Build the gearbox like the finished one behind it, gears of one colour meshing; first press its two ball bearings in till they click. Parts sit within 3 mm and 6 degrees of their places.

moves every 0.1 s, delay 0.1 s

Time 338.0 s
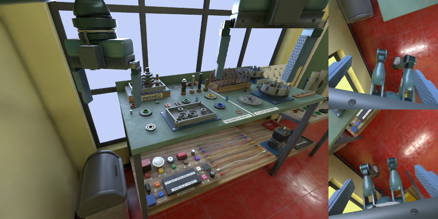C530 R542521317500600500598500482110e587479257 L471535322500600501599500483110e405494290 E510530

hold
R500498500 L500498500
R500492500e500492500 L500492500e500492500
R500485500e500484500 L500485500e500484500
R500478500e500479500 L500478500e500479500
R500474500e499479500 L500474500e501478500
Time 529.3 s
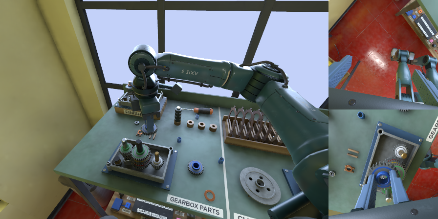C538 R487582333500600500530500405024e562540331 L389558267500600500594500534110e369530200 E480538

R472501493
R484507496
R494506499
R498502500
hold
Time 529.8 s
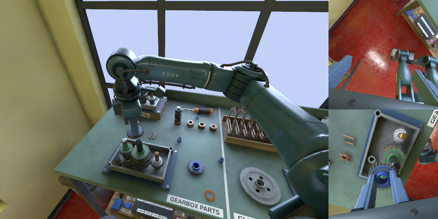C538 R477583331500600500530500405024e551540332 L389558267500600500594500534110e369530200 E480538

hold
R490500497500501500500
R480502494
R476503493500501500500
R480505495
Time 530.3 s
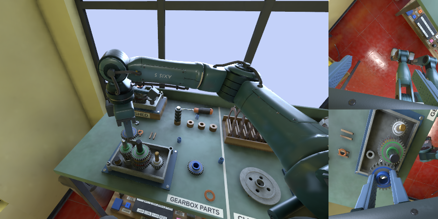C538 R470584329500600500529500404024e545540331 L389558267500600500594500534110e369530200 E480538

R488507497
R495510499
R499511500
R500512500
R500517500
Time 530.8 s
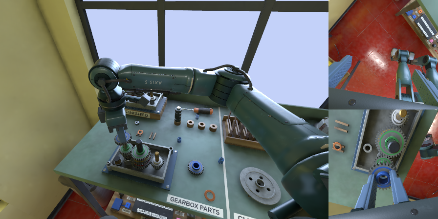C538 R467589328500600500528500404024e542542331 L389558267500600500594500534110e369530200 E480538

R500521500
R500520500
R500514500
R500506500
hold
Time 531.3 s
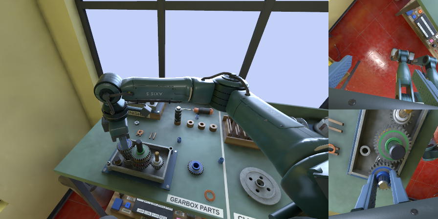C538 R467598328500600500528500404024e542546331 L389558267500600500594500534110e369530200 E480538

hold
R500500500500500500510
hold
hold
hold
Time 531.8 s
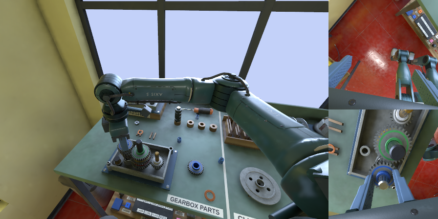C538 R467598329500600500528500404034e542547331 L389558267500600500594500534110e369530200 E480538

R500498500
R500488500
R502475499500500500509
R512467498
R525467497
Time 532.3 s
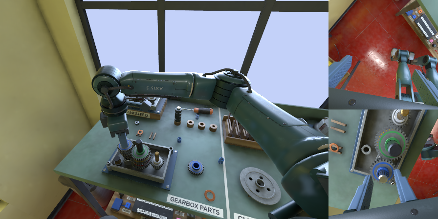C538 R468591328500600500528500404043e542544331 L389558267500600500594500534110e369530200 E480538

R539483496500501500500
R548502494
R551517494
R549524494
R548528494
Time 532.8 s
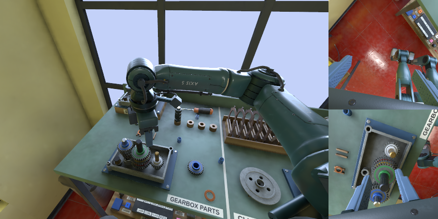C538 R490588326500600500527501404043e562543331 L389558267500600500594500534110e369530200 E480538

R547528495
R548528495499501499500
R547528494
R547528494
R545526495
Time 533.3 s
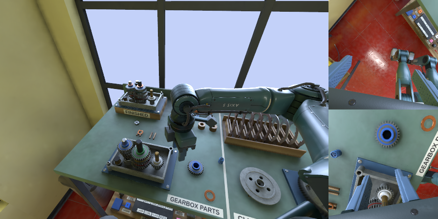C538 R515603322500600500527500404043e588549323 L389558267500600500594500534110e369530200 E480538

R537521496
R525515497
R513507498
hold
R500500500
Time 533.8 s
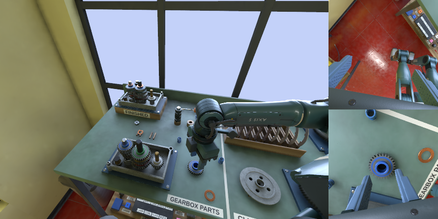C538 R530611321500600500527500404043e604551311 L389558267500600500594500534110e369530200 E480538

hold
hold
hold
R501508501
R503516502
R503519502
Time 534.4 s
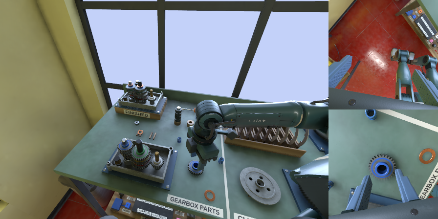C538 R530614321500600500527499404043e604551311 L389558267500600500594500534110e369530200 E480538

R502518502
R500514501
R500509500
R500504500501501501500
R500502500
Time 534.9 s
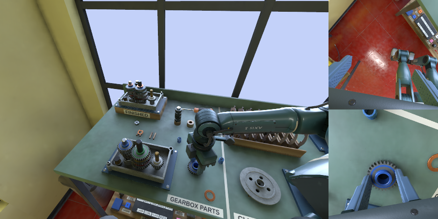C538 R531621321500600500527500404043e604554311 L389558267500600500594500534110e369530200 E480538

R500501500500500500460
R500501500500500500460
R500501500500500500460
R500501500500500500465
hold
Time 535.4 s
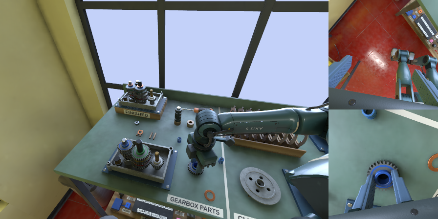C538 R531621321500600500526500403030e604554310 L389558267500600500594500534110e369530200 E480538

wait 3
R500488500e501492501
R498473500
R489460501500501500500
R478455501500503500500
R466458503500505500500
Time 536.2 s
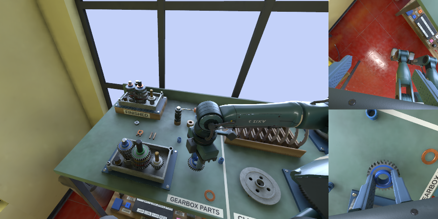C538 R529611322500600500526500403029e603550312 L389558267500600500594500534110e369530200 E480538

R457464503500505500500
R453468503500506500500
R452469504500506500500e451487525
R453469504500506500500
R455470504500506500500
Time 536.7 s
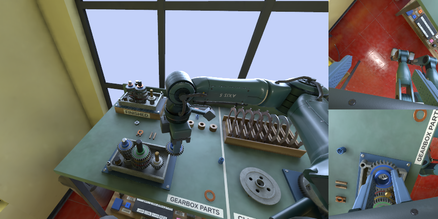C538 R507592323500600500516500401029e582545326 L389558267500600500594500534110e369530200 E480538

R463476503500505500500
R474483502500503500500
R486491501
hold
R500499500
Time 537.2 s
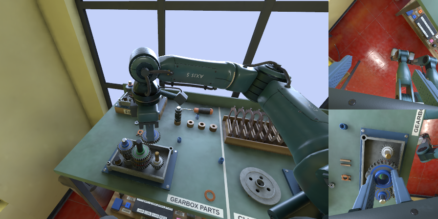C538 R490581325501600500509500400029e563540331 L389558267500600500594500534110e369530200 E480538

hold
R499500500
R491501500
R483502500
R479502500501501501500
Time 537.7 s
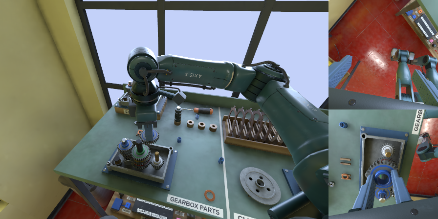C538 R488581325500600500509500400029e562540331 L389558267500600500594500534110e369530200 E480538

R480503501
R487506501
R494508500
R498509500
R499510500
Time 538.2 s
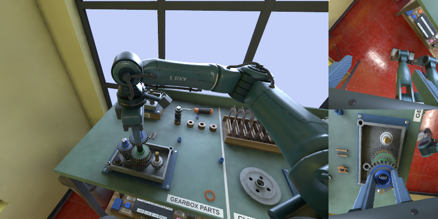C538 R480584325500600500508500400029e555541332 L389558267500600500594500534110e369530200 E480538

R500512500
R500515500
R500520500
R500523500
R500519500
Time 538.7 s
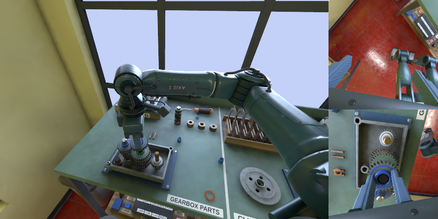C538 R480592325500600500508500400029e555544332 L389558267500600500594500534110e369530200 E480538

R500512500
hold
R500501500
hold
hold
R500500500500500500510
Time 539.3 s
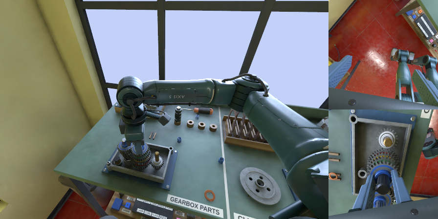C538 R480598325500600501508501400029e555547331 L389558267500600500594500534110e369530200 E480538

hold
hold
hold
R500493500
R500481500
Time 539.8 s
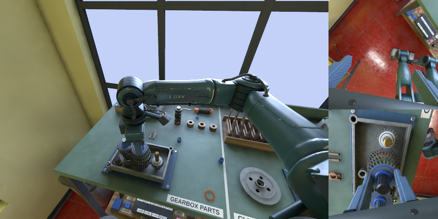C538 R480598325500600501508501400039e555547331 L389558267500600500594500534110e369530200 E480538

R500471503500498500500
R499467508500495500500
R497472512500490500500
R496485515500485499500
R496495517500482499500
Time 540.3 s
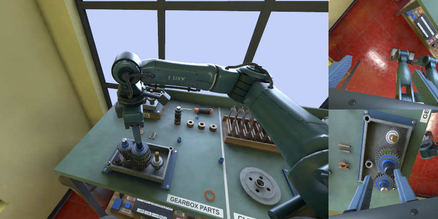C538 R479584329499600501518501402039e554541332 L389558267500600500594500534110e369530200 E480538

R496500519500482500500
R496503520500482500500
R496506520500481500500
R495511521500481500500
R495516523500481500500
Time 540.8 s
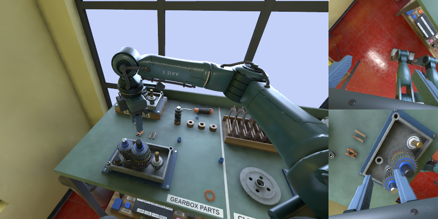C538 R477585339500600500550500413039e552540332 L389558267500600500594500534110e369530200 E480538

R496521523500481500500
R496523522500481500500
R495524521501481500500
R495524521501481500500
R495525521501481500500
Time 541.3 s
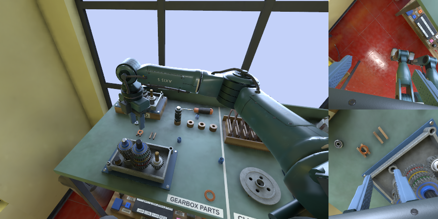C538 R475597351500600500577500436039e548545332 L389558267500600500594500534110e369530200 E480538

R495524521500481500500
R495524521500482500500
R495524521500482500500
R496521519500483500500
R497516515501487501500
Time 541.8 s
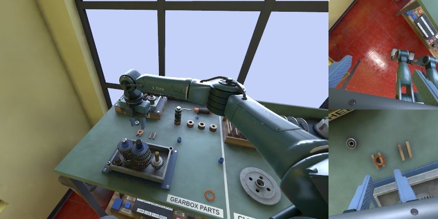C538 R473610362500600499594500465039e541550330 L389558267500600500594500534110e369530200 E480538

R498509509501492501500
R500504504
hold
hold
hold
R502508500500500499500
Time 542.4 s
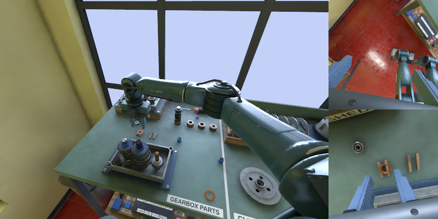C538 R472613365499600500597501474039e539551330 L389558267500600500594500534110e369530200 E480538

R504515500
R504518500
R502516500
R501513500
R500509500
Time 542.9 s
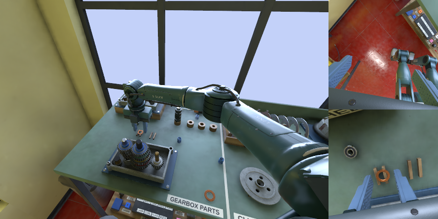C538 R474620365500600500597500474039e539554329 L389558267500600500594500534110e369530200 E480538

R500504500
hold
R500500500
R500500500500500500461
hold
hold
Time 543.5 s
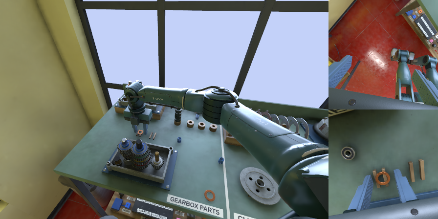C538 R474622365500600500597500474031e539556329 L389558267500600500594500534110e369530200 E480538

hold
hold
hold
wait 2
R503489499
R503478498
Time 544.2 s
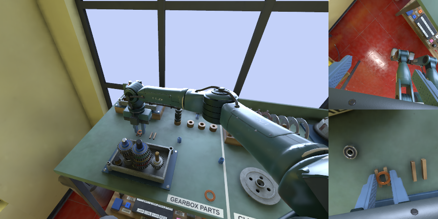C538 R473622365499600500597501474025e539556329 L389558267500600500594500534110e369530200 E480538

R500471495
R499470490
R497468480
R495467469
R494468462
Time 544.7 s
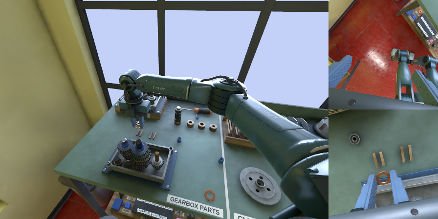C538 R473606359500600500597500474025e542549331 L389558267500600500594500534110e369530200 E480538

R494468459
R494470458
R494471460
R495477468
R496484477
